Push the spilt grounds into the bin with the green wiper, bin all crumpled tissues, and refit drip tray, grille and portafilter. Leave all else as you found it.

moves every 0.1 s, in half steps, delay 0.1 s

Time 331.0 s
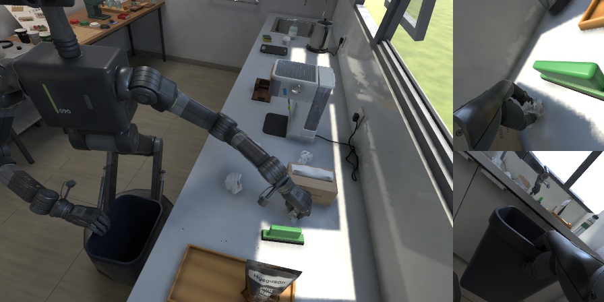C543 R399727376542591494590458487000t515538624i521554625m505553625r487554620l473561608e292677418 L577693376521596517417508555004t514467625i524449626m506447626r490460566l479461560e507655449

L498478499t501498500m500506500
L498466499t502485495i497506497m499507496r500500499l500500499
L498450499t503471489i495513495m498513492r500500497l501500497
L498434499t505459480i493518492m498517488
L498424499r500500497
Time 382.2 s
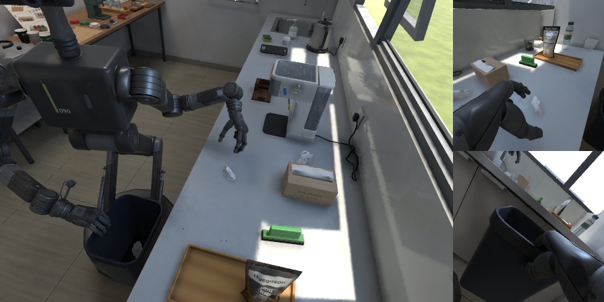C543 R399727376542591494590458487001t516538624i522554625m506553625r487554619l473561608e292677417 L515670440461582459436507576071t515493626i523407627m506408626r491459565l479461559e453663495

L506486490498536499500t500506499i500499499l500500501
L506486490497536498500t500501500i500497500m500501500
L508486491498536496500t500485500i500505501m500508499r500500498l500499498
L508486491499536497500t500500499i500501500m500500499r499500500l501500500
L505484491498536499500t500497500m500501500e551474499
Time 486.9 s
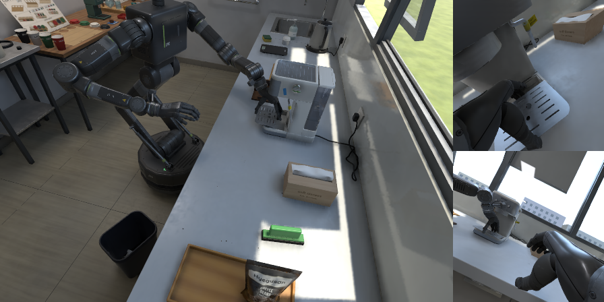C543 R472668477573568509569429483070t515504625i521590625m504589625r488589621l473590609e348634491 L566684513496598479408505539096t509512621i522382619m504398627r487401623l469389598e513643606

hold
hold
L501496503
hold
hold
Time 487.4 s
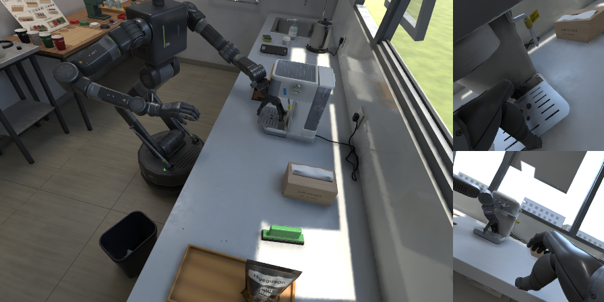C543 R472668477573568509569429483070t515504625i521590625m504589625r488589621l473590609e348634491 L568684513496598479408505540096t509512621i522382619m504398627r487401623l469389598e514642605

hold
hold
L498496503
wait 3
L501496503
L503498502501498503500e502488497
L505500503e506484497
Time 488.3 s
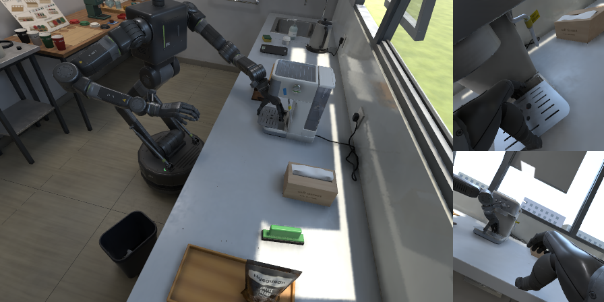C543 R472668478573568509569429483070t515504625i521590625m504589625r488589621l473590609e348634491 L568684513496598480408504539096t509512621i522382619m504398627r487401623l469389598e514641605

L506500501e505486496
L505502503e504490498
L502502501e502490497
Le504492498
L501498503
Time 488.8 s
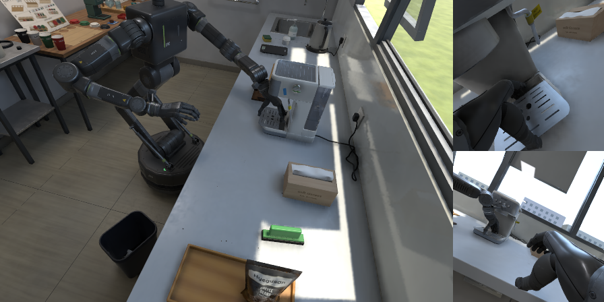C543 R472668477573568509569429483070t515504625i521590625m504589625r488589621l473590609e348634491 L569685513495598480408504539096t509512621i522382619m504398627r487401623l469389598e515638605

hold
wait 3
Lt503504500m500492499r500496500
Lt508512497m500489498r499489497
L499498502t510513497m500489498
Lt508513495m500489497r499489497
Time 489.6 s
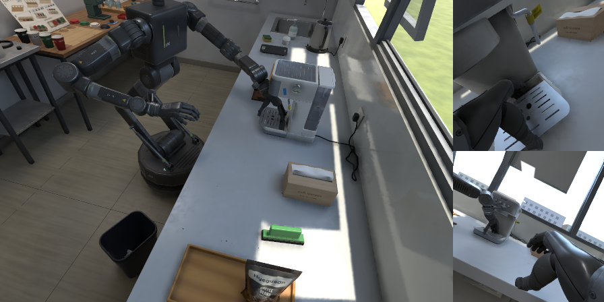C543 R472668478573568509569429483070t515504625i521590625m504589625r488589621l473590609e348634491 L570685513495598480408504539096t514519620i522381618m504390626r486394621l469389598e516639605

Lt501510495m500489497r500490496
Lt497509495m500490497r500492497
Lt497504497m500494498r500493497
Lm500498499
Lt499500500
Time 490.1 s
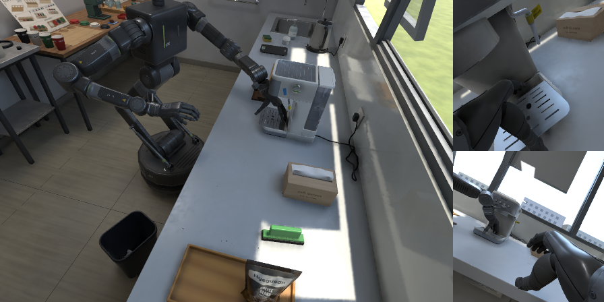C543 R472668478573568509569429483070t515504625i521590625m504589625r488589621l473590609e348634491 L570686513495598480408504539096t517529616i522381618m504376622r486381617l469389598e515639605

hold
hold
L495494504t499479508i499518507m500523503r502519505l504511507
L493490505500498500500t499474508i499524507m500528503r502525505l504515509
L490488510499494495500t500483507i499512505m500514502r502516504l503509506
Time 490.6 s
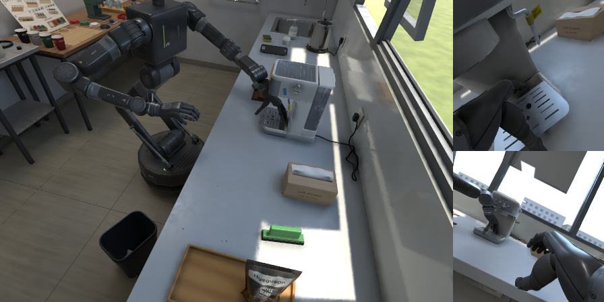C543 R472668477573568509569429483070t515504625i521590625m504589625r488589621l473590609e348634491 L569685513495598480408504539096t515520620i522391623m504388625r487389619l470394601e516639606

L485484514497492489500t500484505i499507502m500505501r500506501l501504502
L482488520497488485500t500492503i499500501
L485490519497484482500t500490502i500506501m500505500r500504500l500502501e504518525
L491492516495486485500t500505498i500499499m500500499r500503500l500502501
L498494511497490489500t500504498i500502498m500503499r500504500
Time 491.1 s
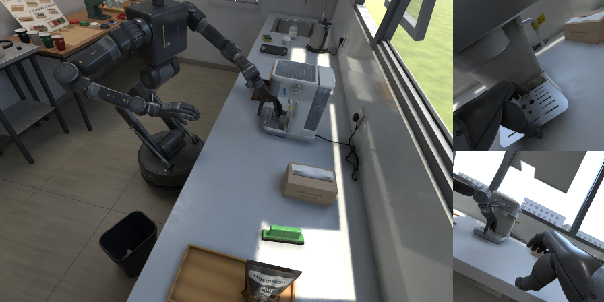C543 R472668478573568509568429483070t515504625i521590625m504589625r488589621l473590609e348634491 L566682517510597477406517528080t515498626i521405627m504401626r487402621l473403606e517644613

L505496503499494495500t500504498m500504500
L510498499t500498499i500499498m500505500
L514498499t500498500i500500499
L514496499t500485501i500506501m500504500
L515496497t500499500i500501500m500501500
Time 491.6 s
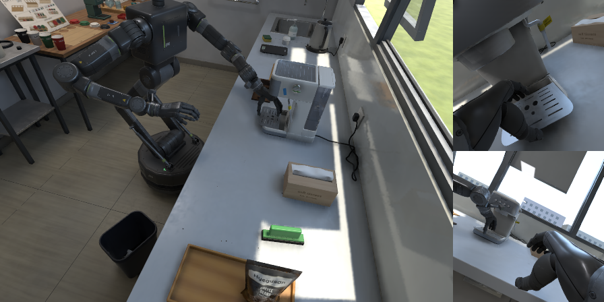C543 R472668477573568509569429483070t515504625i521590625m504589625r488589621l473590609e348634491 L568682517514596477405520525081t515501624i521405625m504405625r487405621l473404607e517644611

L515496497
L514498499
L513498498
L513496498t500501500
L512498500
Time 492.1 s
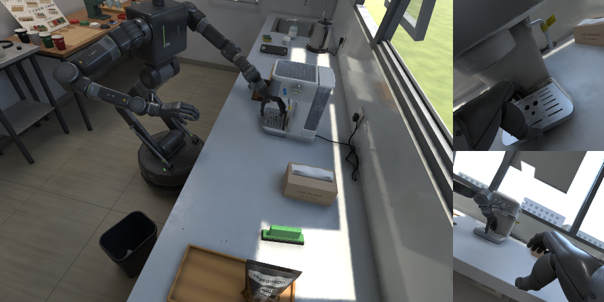C543 R472668478573568509569429483070t515504625i521590625m504589625r488589621l473590609e348634491 L572682516514596477405520525080t515501624i521406625m504406625r487405621l473404607e517642609

L512498500
L510498499
L509498501
L509498501
L509498501
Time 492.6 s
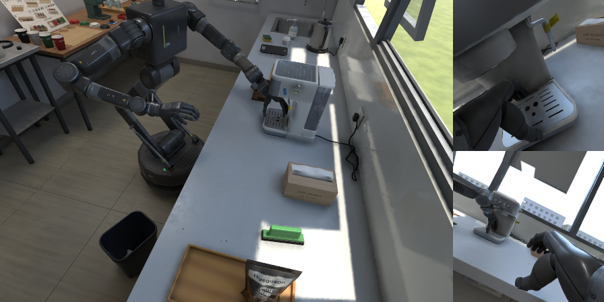C543 R472668478573568509568429483070t515504625i521590625m504589625r488589621l473590609e348634491 L575681515514596477405520525081t515502624i521406625m504406625r487405621l473404607e516640607

hold
L502498501t500498500
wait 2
Lt500497501
Lt500496501
L498496503
L493494505t500495500
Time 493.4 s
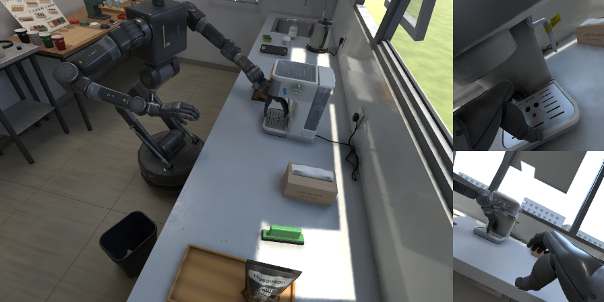C543 R472668478573568509568429483070t515504625i521590625m504589625r488589621l473590609e348634491 L575681515514596477405520525081t515502624i521406625m504406625r487405621l473404607e516640607

L478490510
L458482520t500499500
L443478534t500502500e516520548
L434474547500502500500t500503500e517520558
L439474562501506503500e518520568
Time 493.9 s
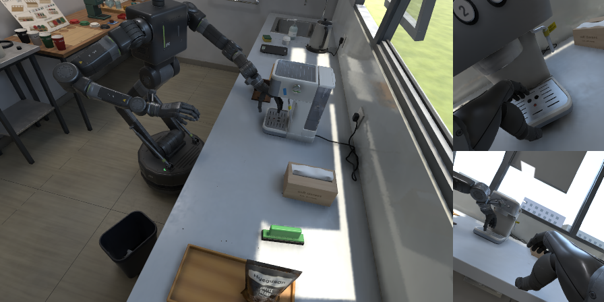C543 R472668478573568509569429483070t515504625i521590625m504589625r488589621l473590609e348634491 L564677522515596476405521525079t515500624i521406625m504406625r487405621l473404607e519645618

L458474577502510504500e521514579
L480478590503516506500e523506592
L499478598504520509500e522494603
L508480606506522510500e519486610
L512478606504524509500
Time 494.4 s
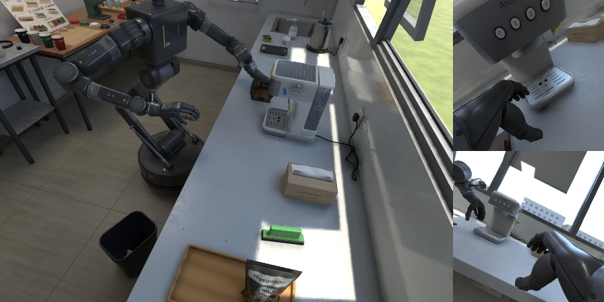C543 R472668478573568509568429483070t515504625i521590625m504589625r488589621l473590609e348634491 L558671546506597478409515539080t515501624i521406625m504406625r487405621l473404607e525645644

L513478605504524509500
L512478604504524509500
L511480605504524509500
L512478606504522509500
L513478605504522509500
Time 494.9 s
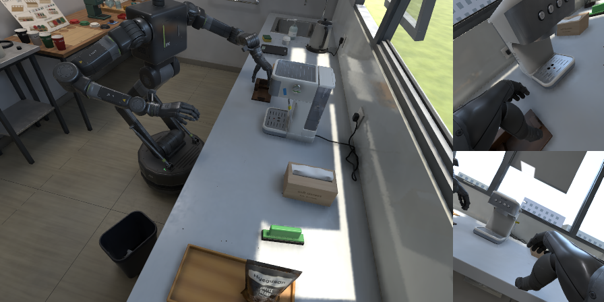C543 R472668478573568509568429483070t515504625i521590625m504589625r488589621l473590609e348634491 L561665575494598481419506559080t515501624i521406625m504406625r487405621l473404607e524638673

L512480604504522509500
L511486605504520509500e474458582
L511490605502518508500e468458579
L509494604500514507500
L508500606499510509500
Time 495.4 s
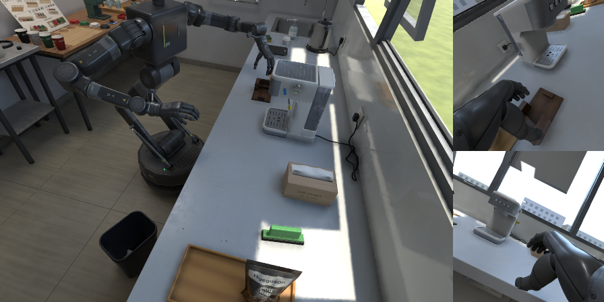C543 R472667478573568509568429483070t515504625i521590625m504589625r488589621l473590609e348634491 L563662604484598485431499572080t515501624i521406625m504406625r487405621l473404607e516628695

L507506603499506509500
L509506604499506506500
L506506605499506506500
L506506605498506508500
L507506603498506508500
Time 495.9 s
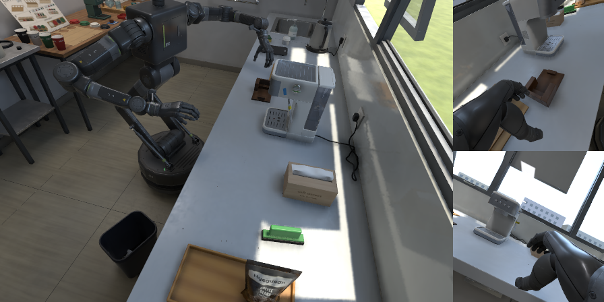C543 R472667478573568509568429483070t515504625i521590625m504589625r488589621l473590609e348634491 L565663633476596485435496576080t515501624i521406625m504406625r487405621l473404607e504617710

L509506604499506506500
L507506603499508506500
L506506605499508506500
L506506605499506506500
L507506603498506508500
